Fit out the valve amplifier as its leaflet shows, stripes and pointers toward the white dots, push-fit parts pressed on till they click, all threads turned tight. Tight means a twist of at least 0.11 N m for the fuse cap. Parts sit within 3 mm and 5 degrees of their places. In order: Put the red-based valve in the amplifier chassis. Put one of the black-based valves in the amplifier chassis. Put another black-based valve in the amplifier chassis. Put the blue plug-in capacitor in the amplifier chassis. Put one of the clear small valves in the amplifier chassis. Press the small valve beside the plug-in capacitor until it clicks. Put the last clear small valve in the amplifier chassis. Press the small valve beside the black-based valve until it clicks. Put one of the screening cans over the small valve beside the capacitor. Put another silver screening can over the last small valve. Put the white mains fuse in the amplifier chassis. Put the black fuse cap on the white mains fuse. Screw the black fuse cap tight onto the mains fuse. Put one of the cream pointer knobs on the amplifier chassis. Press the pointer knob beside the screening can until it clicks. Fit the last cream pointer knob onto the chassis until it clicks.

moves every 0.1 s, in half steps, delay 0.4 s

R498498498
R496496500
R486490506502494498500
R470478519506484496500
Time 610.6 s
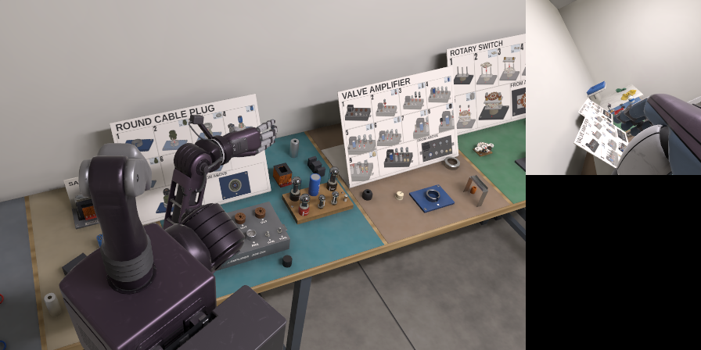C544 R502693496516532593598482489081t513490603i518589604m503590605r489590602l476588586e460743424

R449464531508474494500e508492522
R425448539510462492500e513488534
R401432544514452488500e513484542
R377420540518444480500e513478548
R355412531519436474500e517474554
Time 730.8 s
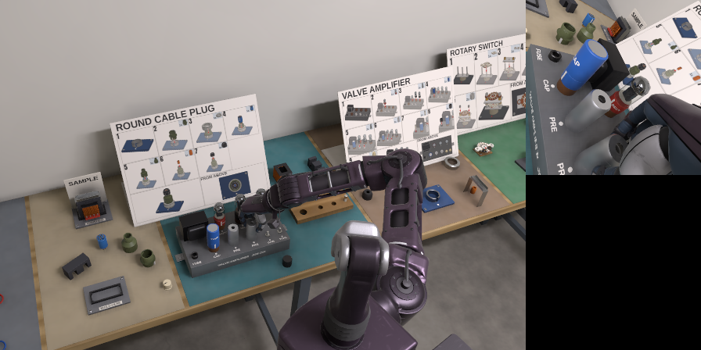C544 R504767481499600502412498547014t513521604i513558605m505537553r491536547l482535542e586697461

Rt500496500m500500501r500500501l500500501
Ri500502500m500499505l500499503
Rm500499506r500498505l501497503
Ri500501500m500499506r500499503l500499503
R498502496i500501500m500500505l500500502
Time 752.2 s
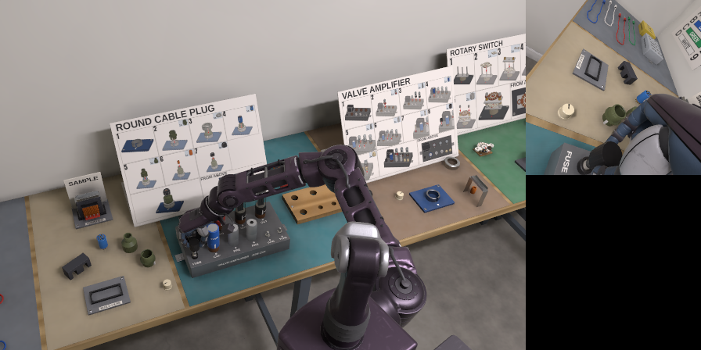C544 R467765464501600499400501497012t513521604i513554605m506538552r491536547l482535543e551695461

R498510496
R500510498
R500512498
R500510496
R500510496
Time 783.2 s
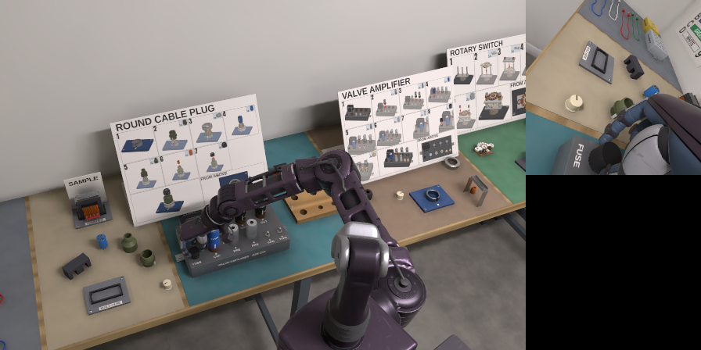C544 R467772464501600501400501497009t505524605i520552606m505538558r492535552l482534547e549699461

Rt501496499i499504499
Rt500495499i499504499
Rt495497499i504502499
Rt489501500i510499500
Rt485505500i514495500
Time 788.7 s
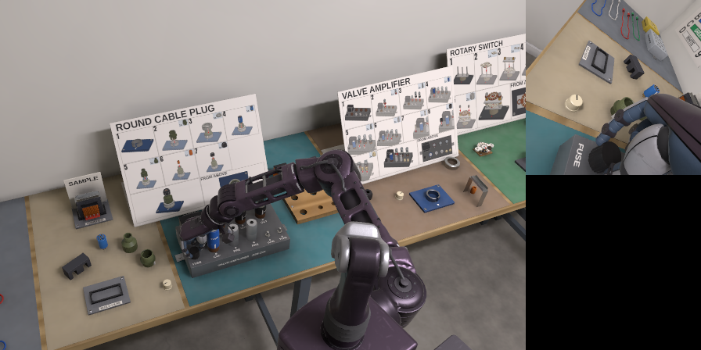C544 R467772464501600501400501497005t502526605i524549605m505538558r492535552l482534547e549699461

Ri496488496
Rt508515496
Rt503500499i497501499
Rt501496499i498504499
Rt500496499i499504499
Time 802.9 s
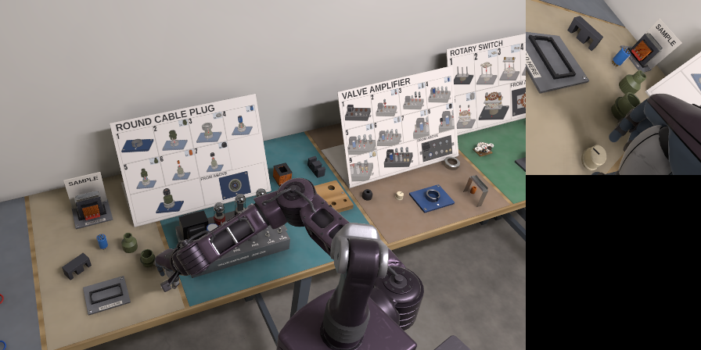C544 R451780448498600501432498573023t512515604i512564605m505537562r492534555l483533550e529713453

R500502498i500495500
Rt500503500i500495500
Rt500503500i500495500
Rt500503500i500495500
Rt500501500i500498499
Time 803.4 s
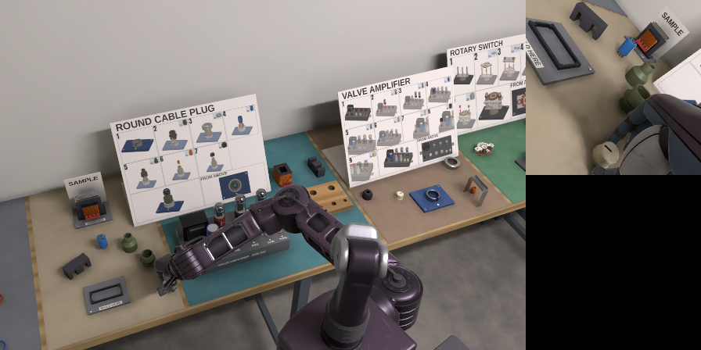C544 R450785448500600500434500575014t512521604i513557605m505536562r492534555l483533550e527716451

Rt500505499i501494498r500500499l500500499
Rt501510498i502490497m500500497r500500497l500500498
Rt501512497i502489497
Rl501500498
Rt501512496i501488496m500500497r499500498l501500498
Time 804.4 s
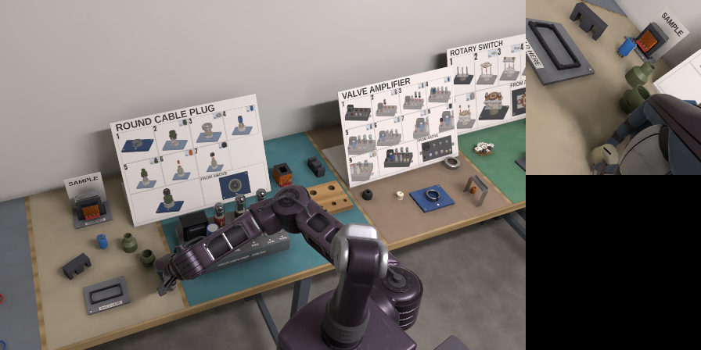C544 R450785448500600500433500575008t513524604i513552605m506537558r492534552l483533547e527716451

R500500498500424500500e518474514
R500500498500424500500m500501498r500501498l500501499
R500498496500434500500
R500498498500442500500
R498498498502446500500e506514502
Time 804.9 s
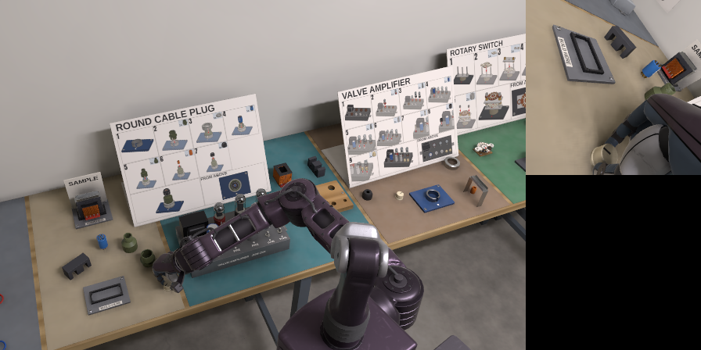C544 R450785448500600500410500544008t513524604i513552605m506537554r492534549l482533545e531714454

R498498498502446500500r500501499l500501499
R502500498500448500500t501508498i501492498
R502498498498458502500t500502500i500498500r499500500l500499500
R500500496500472502500t500498500i500501500r500499501l500499501
R500500496500486500500t500496500i500503500
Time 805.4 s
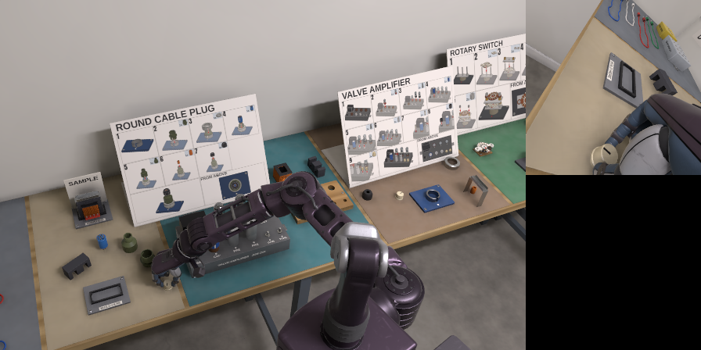C544 R450785448500600501401500489008t513524604i513552605m506538553r492535548l482534544e531709455

Rt500494500i500507500m500500501
Rt500495500i500507500m500499505r500500503l501499502
R500498496502504500500t500498500l501499504
R500498496502512500500m500500505
R500498498502524500500m500500505r500500504l500500503
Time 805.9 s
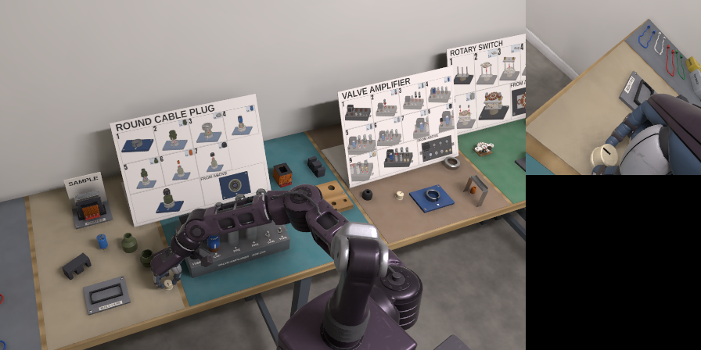C544 R450785448500600499407500463013t513521604i513555606m506538553r492534548l482534544e533719454

R500500498500538500500l500500502
R500500498500550500500m500500503r500500504
R500500496500556498500r500500502l500500501e490470498
R500498494498560500500e504510502
R500500498500566500500
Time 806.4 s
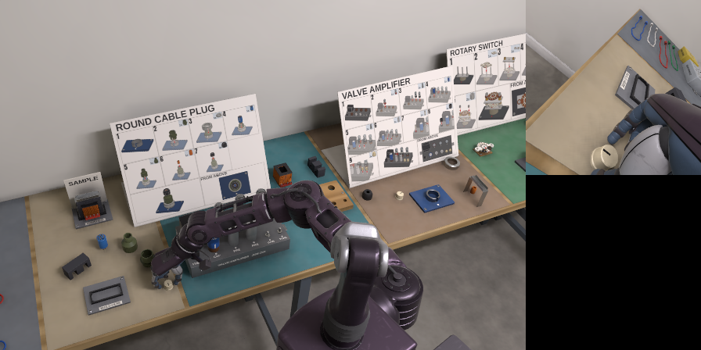C544 R450785448500600501403500475018t512518604i513561606m506537560r492534553l482533548e534717455

R498498502502574502500
R498496498502580502500
R498498498500578502500
R498498498500570500500
R498500498500550500500
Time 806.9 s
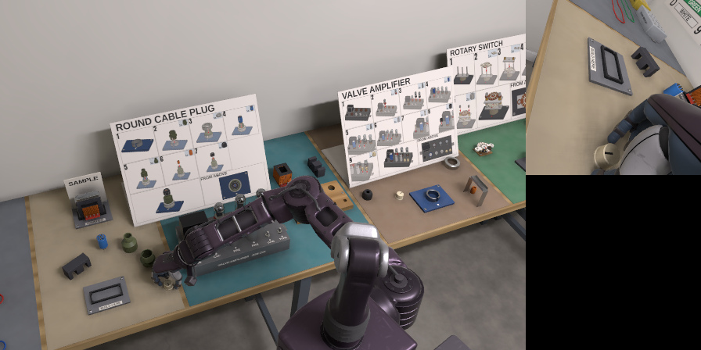C544 R451786448501600500404501528018t512518604i513561606m506537562r492534555l482533550e533713455

R500500496502532500500e480502486
R502500498502516500500
hold
hold
R502498496t500505500i499494500
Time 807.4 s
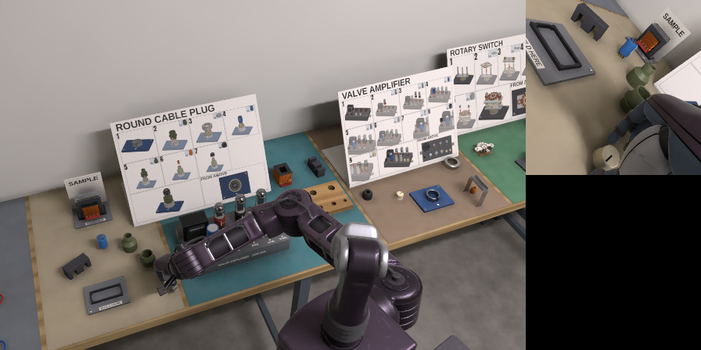C544 R450785448500600500435500576018t512518604i513561606m506537562r492534555l482533550e528719451

R502498496498498500500
Rt500505500i500494500
Rt500504500i501493500
Rt500504500i501493500
Rt500502500i500496499
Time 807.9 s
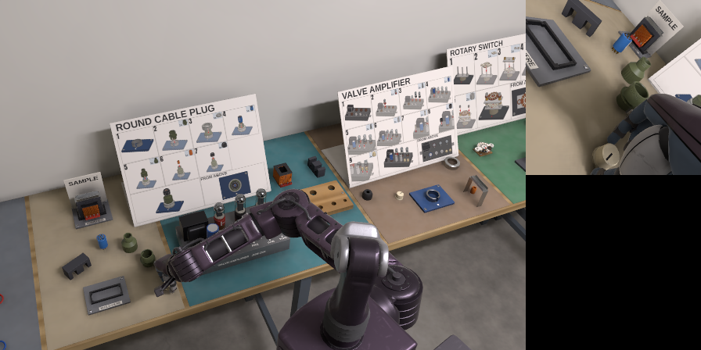C544 R451785448500600500438500579015t513520604i513558606m506537562r492534555l482533550e526719450

Rt501507498i501493497m500500499r500500499l500500499
Rt501512497i501489496m500500497r500500497l501500498
Rt501512496
Rt501512497i502489497m500500497l501501498
Rm500500497r500500498l501500498
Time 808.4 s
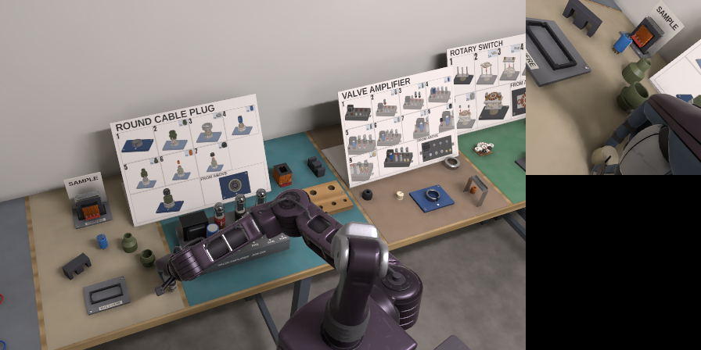C544 R451785448500600499438500578010t512522605i513553606m506537562r492534555l482533550e527719450

R502494498i502488496r500500498l500500498
R502482498
R504466490m500500497r500500498l500500498
R509454474
R529448471r500500498l500501498e516464516
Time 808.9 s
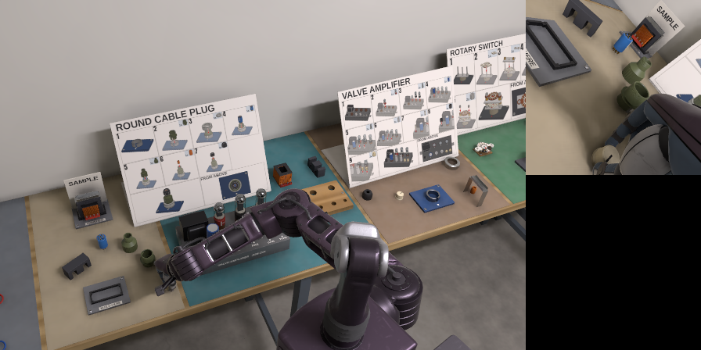C544 R451785448500600499438500578008t513524604i513553606m506537558r492534552l483533547e527719450

R560452483m500500498r499501498e533438525
R586460502500498498500t501513496i502488496m500501498
R600466524500496498500l500501499
R605472538r500501499
R607474542500498500500e603444528
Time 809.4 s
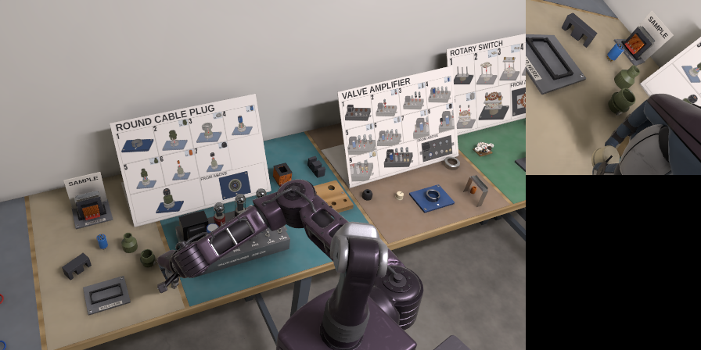C544 R455775444500600500438500578008t513524605i513552605m506537554r492534549l482533544e529714453

R605474540e606442520
R605472538500498498500e616464512
R605474540500496498500
R605474540
R605474542500498498500
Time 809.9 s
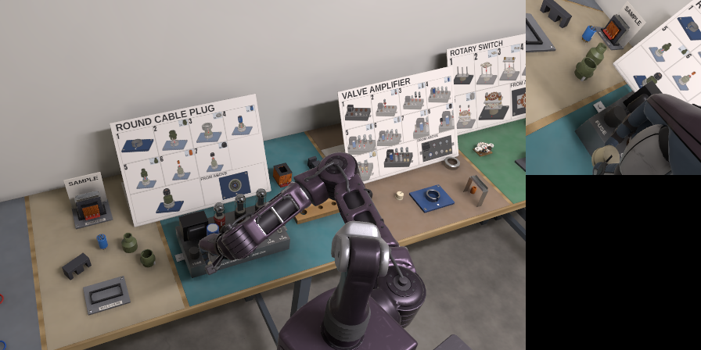C544 R481767452499600500436499577008t513524604i513552605m506538553r492535547l482535543e551701462

R603474542500498498500
R581484554
R546500577500498500500
R510514586
R487524574
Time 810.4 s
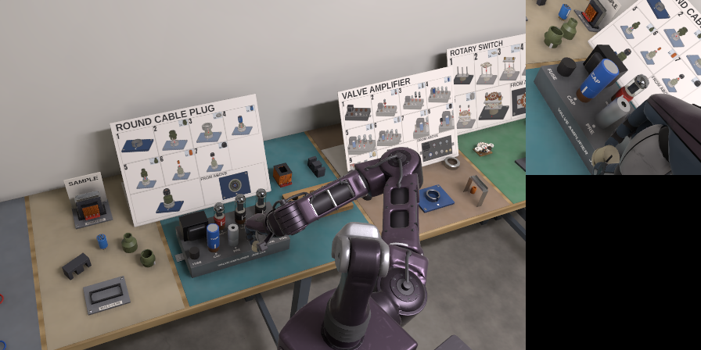C544 R509761462500600500434500575008t513524604i513552605m506538553r492535547l482535543e584696461

R481528550
R488528524
R496522506
Re492498502
hold
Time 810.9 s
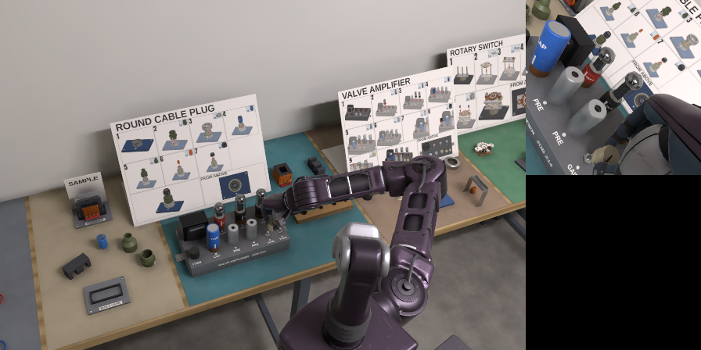C544 R516763481500600499433500574008t513524604i513552605m506538553r492535547l482535543e597698458

hold
hold
hold
R498502498
R494508498
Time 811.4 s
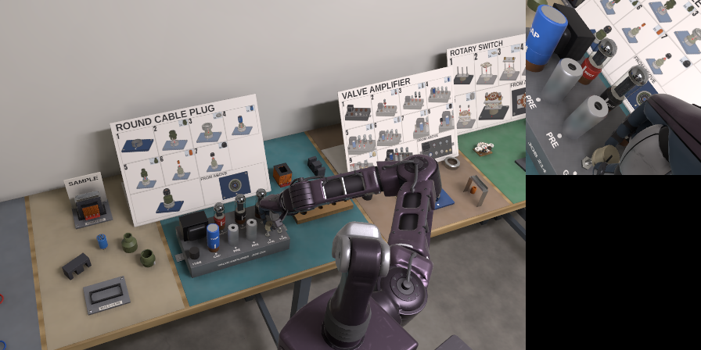C544 R515766483500600500433500575008t513524604i513552605m506538553r492535547l482535543e594699459

R492510498500500502500
R496510498t502512496r500501499
R498508498
R500510498
R498510498
R498510498t501510498i501491498l500501500
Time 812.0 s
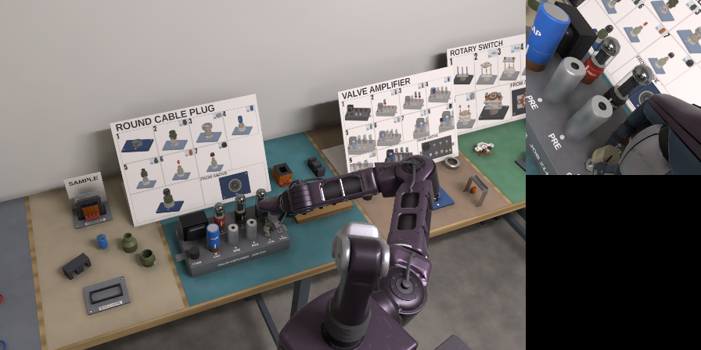C544 R514768483499600500433500575008t513524604i513552605m506538553r492535547l482535543e593700459

R498510498t501506499i500495499m500500501r500500501
R500510498m500499502r500499502l500500501
R500510498l501499502
R500506498m500499502r500499502
hold
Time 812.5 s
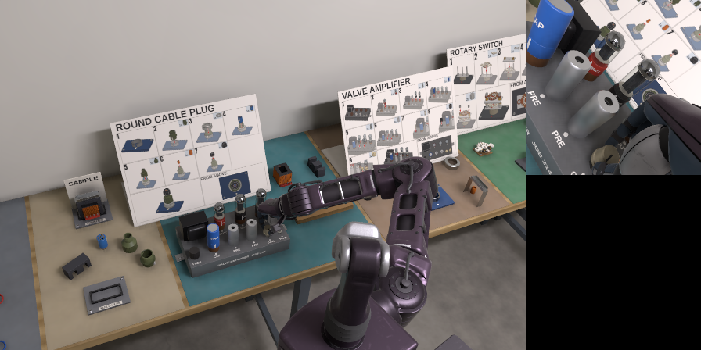C544 R514771483499600500433499575009t514524604i513553606m506538553r492536547l482535543e593701460

hold
R500500498502494500500
R498500498502490500500
R498498498500492500500
R500498498t500505499i501495499m500500501l500500501
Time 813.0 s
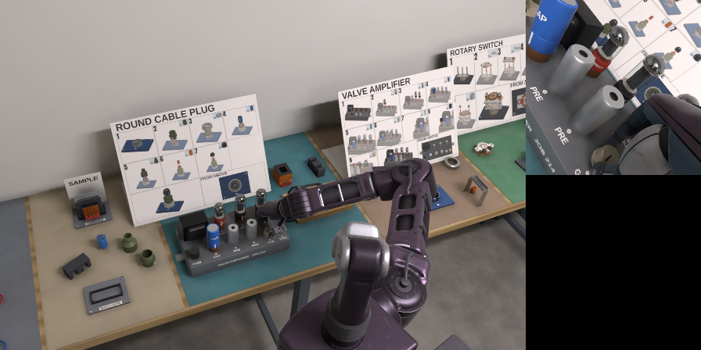C544 R514773483499600500433499575009t514524604i513553606m506537555r492535549l482534544e592702460

R500502498t500502500i500498500l500500501
R498504498t500499500i500501500m500500499l500500499
Rt500497500i500503500m500500499l500500499
Rt500495500i500505500
Rt500493500i500508500m500499503r500500502l501499502
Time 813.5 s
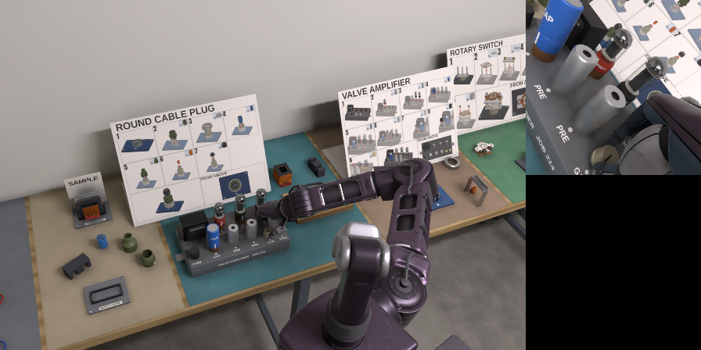C544 R514773483499600500430499571009t514523604i513553606m506537556r492535549l482534545e593702460

R500498498t499497500i500505499m500498503r500500503l501498503
R500490496m499500505r500500503l500499504
R502480496t499501500m499501505r500500503
R508476490l500500502
R518478484
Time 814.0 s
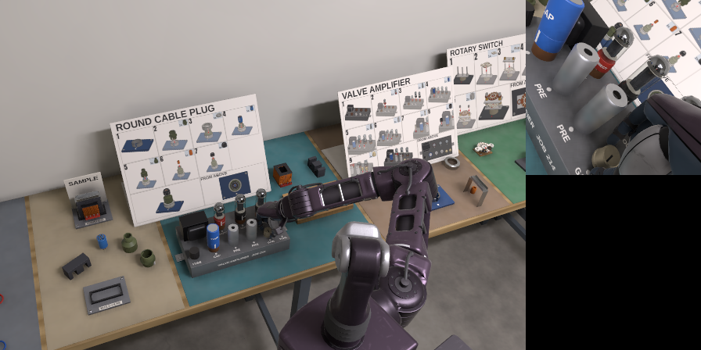C544 R514774483499600500430499571018t514517605i513560606m506536556r492535550l482534545e593702460

R522486480r500500501l500500501
R518494482i500499500r500499501l500500501
R510500488
Rr500499501
hold
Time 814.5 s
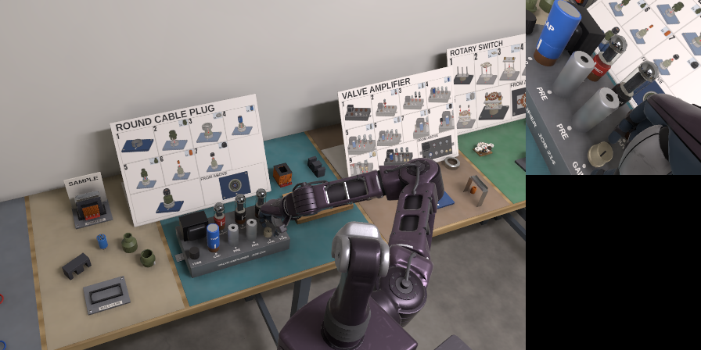C544 R516769481499600500430499571018t513518605i513561605m505536562r492535554l482533549e596701458

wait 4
R498500500
hold
hold
hold
R500504496
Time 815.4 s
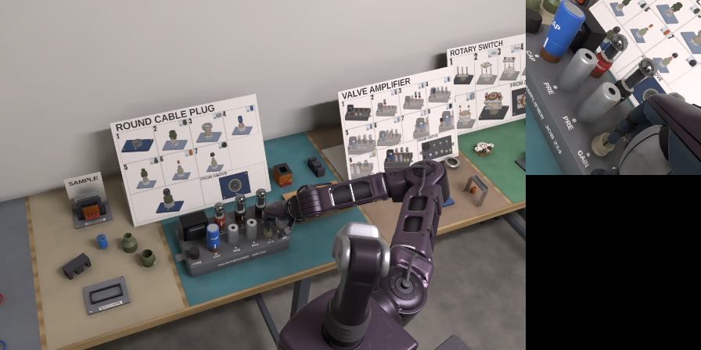C544 R518769479499600500430499571018t513518605i513561605m505536562r492534555l482533550e599701457

R500508496
R500512496
R500516496
R502520498
R502526498i500500501
R502530498
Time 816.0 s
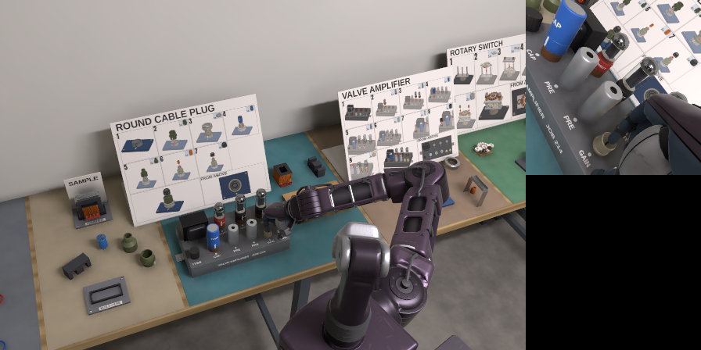C544 R518770479498600500430499571018t513518605i513561605m505536562r492534555l482533550e598702457

R502534498
R502534498
R502532498i501502502
R502524498
R502512498e494490502
